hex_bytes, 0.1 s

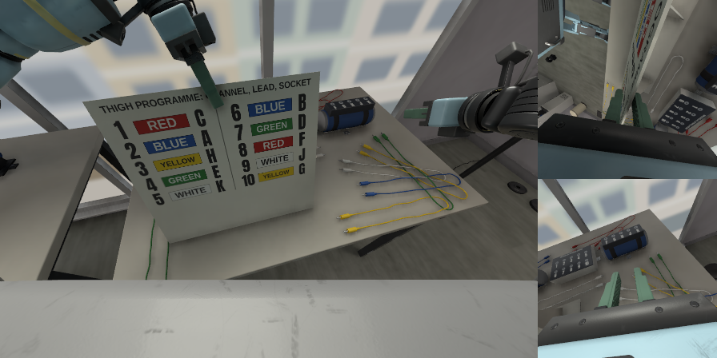R 353 255 378, -6 58 81, 100 0 8, 25. L -100 185 319, 35 90 -27, -25 37 90, 18. Base. Head 0 54. Camera 1301, 0 81 59, 100 0 0

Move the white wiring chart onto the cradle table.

800800800800800800C6D800800800800800800E3A800800800800800
